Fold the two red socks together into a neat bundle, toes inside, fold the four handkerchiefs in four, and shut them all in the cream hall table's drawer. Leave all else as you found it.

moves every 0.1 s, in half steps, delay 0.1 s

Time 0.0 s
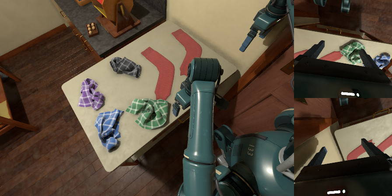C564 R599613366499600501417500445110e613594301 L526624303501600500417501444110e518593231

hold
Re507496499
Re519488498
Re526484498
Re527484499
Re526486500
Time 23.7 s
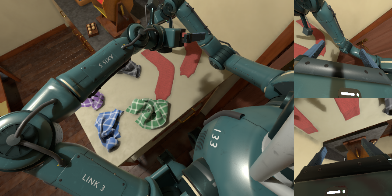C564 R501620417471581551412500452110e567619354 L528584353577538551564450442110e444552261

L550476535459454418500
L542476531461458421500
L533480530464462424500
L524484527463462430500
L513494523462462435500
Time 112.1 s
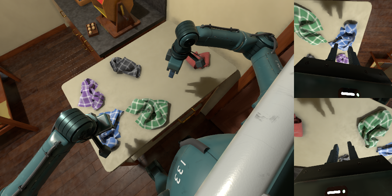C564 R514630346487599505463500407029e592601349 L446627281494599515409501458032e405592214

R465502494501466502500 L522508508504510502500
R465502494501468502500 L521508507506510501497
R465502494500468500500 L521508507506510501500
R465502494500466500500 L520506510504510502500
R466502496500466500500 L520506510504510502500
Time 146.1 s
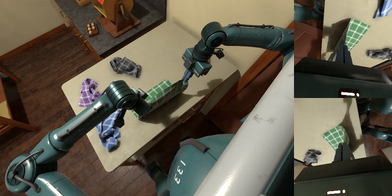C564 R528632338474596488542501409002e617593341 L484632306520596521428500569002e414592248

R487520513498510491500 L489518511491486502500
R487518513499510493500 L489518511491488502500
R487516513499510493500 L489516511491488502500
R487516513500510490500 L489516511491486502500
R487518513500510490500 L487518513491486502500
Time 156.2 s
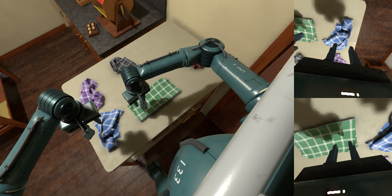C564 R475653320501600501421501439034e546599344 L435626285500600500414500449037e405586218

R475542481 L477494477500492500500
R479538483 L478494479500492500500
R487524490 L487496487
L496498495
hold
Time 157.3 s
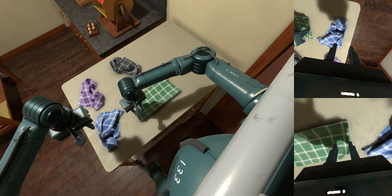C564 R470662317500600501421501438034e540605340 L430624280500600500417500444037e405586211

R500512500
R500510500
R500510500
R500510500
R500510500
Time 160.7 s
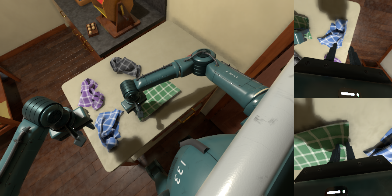C564 R470666317499600500421499439018e541608340 L430624280500600500417500444037e405586211

R504510502502500499500
R504510502502500499496
hold
R504508505
hold
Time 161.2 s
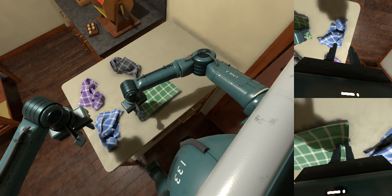C564 R470666317499600500421500439015e541608340 L430624280500600500417500444037e405586211

R504510502500500497496
R504510502
hold
R505508504
R505508504500502500497
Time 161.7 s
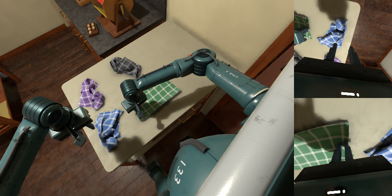C564 R470666317500600500421500438011e541608340 L430624280500600500417500444037e405586211

hold
R504510502500500497500
hold
R504510502500500497497
R505508504
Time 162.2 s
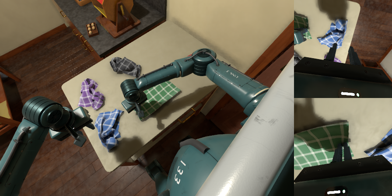C564 R470666317500600500421500439003e542608340 L430624280500600500417500444037e405586211

R505510504500500500507
hold
R502508503
hold
R501510502500500497495
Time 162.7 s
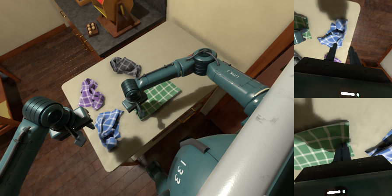C564 R471666318499600500421500439004e542608341 L430624280500600500417500444037e405586211

hold
R502508503
hold
hold
R504510502
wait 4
R502506503
R501502502500500500510
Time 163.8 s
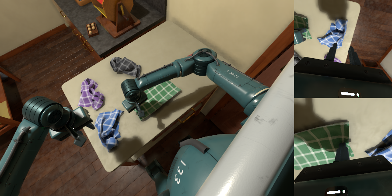C564 R471666318500600500421500438000e542608341 L430624280500600500417500444037e405586211

R501498502500500500506
R500494500500502500506
R499492498500502500497
R499492498500500500513
R496494498
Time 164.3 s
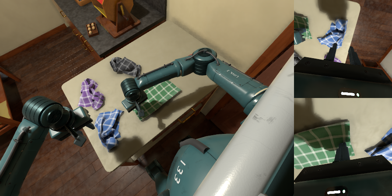C564 R471665318500600500421500439000e542607341 L430624280500600500417500444037e405586211

R495496496500500500535
R494498495
R494500495499500498534
R492502496
R494502495
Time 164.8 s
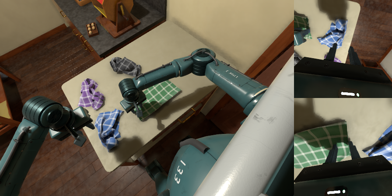C564 R469664317500600500421500439040e541607340 L430624280500600500417500444037e405586211

hold
hold
R500500500
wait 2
R498504501
R498508501
R500508500
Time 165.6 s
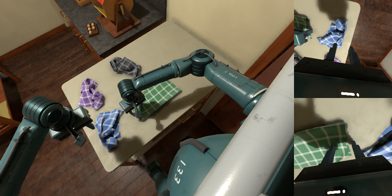C564 R469665316500600500421500439052e540607339 L430624280500600500417500444037e405586211

R502508499
R500510500
R500510500
R500500500
hold
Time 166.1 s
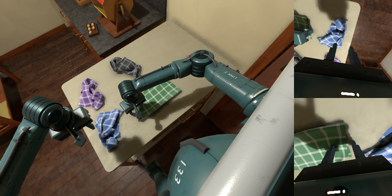C564 R469666316500600500421500439052e540608339 L430624280500600500417500444037e405586211

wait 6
R500504500
hold
R500506500
hold
R500508500
R500508500500500500500
hold
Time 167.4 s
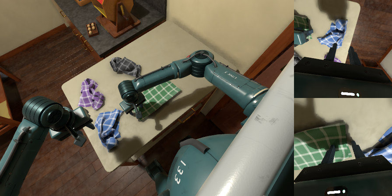C564 R469666316501600500421501439052e540608339 L430624280500600500417500444037e405586211

hold
R500506500498500501496
R501506502
R504506502498500501494
R504508502
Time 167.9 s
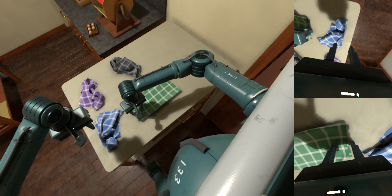C564 R469666317501600500421501439045e540608339 L430624280500600500417500444037e405586211

R504508502500500500496
hold
R504506502497500500494
R505508504
R504508502498500501497
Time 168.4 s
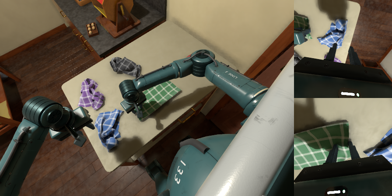C564 R470666317501600500421501439034e540608340 L430624280500600500417500444037e405586211

R505508504
R504508502500500500496
R505508504
R504508502500500500496
R505508504
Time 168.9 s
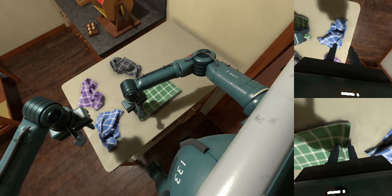C564 R471666318500600501421501439024e541608340 L430624280500600500417500444037e405586211

R504506502499500498496
R504508502
R504508502498500501496
hold
R504506502500500500496
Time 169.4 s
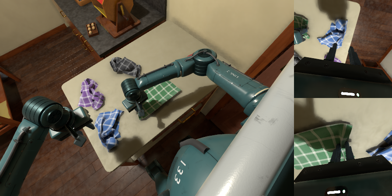C564 R471666318500600500421500439015e542608341 L430624280500600500417500444037e405586211

R505508504
R505508504499500498497
hold
R505508504500500500497
R505508504
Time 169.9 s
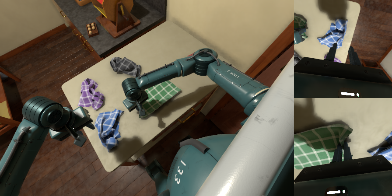C564 R472666319500600500421500439005e543608341 L430624280500600500417500444037e405586211

R505508504
R505508504
R505508504
R505508504499500498490
hold
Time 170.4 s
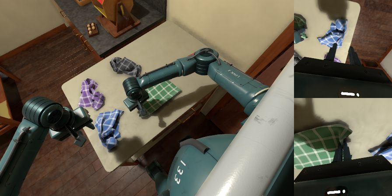C564 R473666320500600500421500439004e544608342 L430624280500600500417500444037e405586211

hold
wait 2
R504492502
R507478502500502500500
R506466505
R508464507
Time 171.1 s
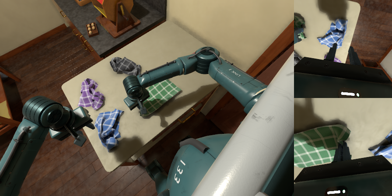C564 R474663320500600500421500439004e545607342 L430624280500600500417500444037e405586211

R512466509497500502500
R513470510496500505500
R515470513496500505500
R517472512495500504500
R517474512496500505500
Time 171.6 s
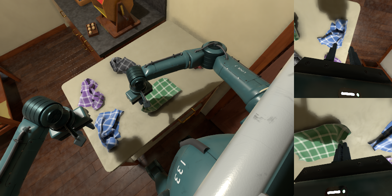C564 R477655323497600498421496439004e550604345 L430624280500600500417500444037e405586211

R518476514495500506500
R519478515493500508500
R522482518493500508500
R524486517493500508500
R524484517493500508500
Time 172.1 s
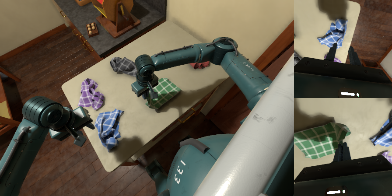C564 R483649327490599492421488440004e559603348 L430624280500600500417500444037e405586211

R525484519493500508500
R525486519493500511500
R525492519493502511500e549500505
R525496519490500510500e548500503
R526498520490500510500
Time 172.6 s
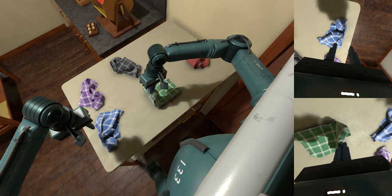C564 R489645332482597486423477441004e572603350 L430624280500600500417500444037e405586211

R526500520491500512500
R526498520493500511500
R528500519493500511500
R525504519491500512500
R524510517491500512500
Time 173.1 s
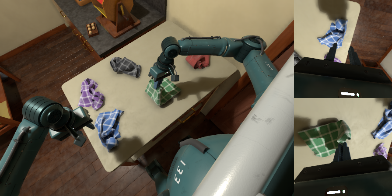C564 R496645337472593479426464443004e585605350 L430624280500600500417500444037e405586211

R524514517492500509500
R524516517492500509500
R521518517493500511500
R521518517493500511500
R524518517493500511500
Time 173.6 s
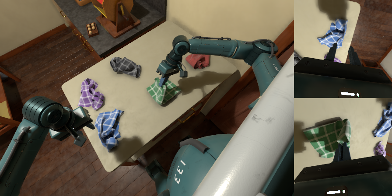C564 R503649342463589472430454446004e596608347 L430624280500600500417500444037e405586211

R521516517493500511500
R513510510
hold
hold
hold
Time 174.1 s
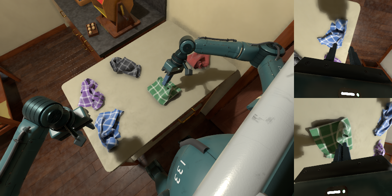C564 R506652345458585468432448448004e602609345 L430624280500600500417500444037e405586211

hold
R505508504496500505500
R511514507492500509500
R513518510490500510500
R512518509493500511500
R512518509493500511500
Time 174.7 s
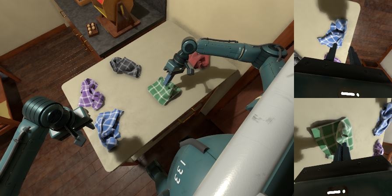C564 R508654346454582465435442450004e605611343 L430624280500600500417500444037e405586211

R513516510492500509500
R513518510493502511500
R512518509493502511500
R511518507493500511500
R510518510493500511500
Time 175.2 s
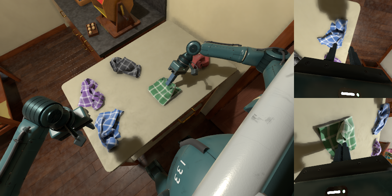C564 R511659349447574460441433455004e609613341 L430624280500600500417500444037e405586211

R511520507492500509500
R511518507493500508500
R506512505496500505500
hold
R500500500
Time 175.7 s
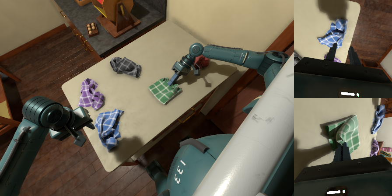C564 R514664351441567455446426459004e611616339 L430624280500600500417500444037e405586211

hold
hold
R499498498500500500510
R496496498500500500512
R496494498
R496494495498500501519
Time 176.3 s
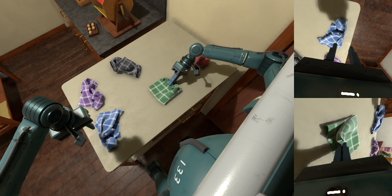C564 R513663350441568456446426459004e611616339 L430624280500600500417500444037e405586211

R498496497
R496496498
hold
hold
hold
R512494509e506488501
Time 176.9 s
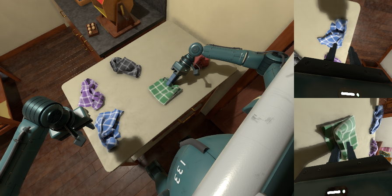C564 R512662350441567455447426460023e610616339 L430624280500600500417500444037e405586211

R522486516502498499500
R525480519504498495500
R524480517507500489505
R522476516513500485500
R521474514517500479507
